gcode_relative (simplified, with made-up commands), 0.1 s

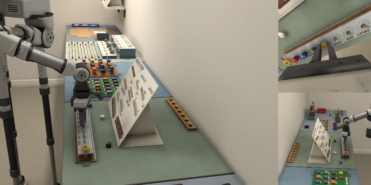R 572 -214 63, -1 1 -100, 28 -96 -1, 21. Base. Camera 1119 -1194 670, -27 88 -39, 95 31 4

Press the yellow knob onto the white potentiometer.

G91 G1 X0.0 Y0.0 Z0.0 A0.0 B0.0 C0.0 S0.0
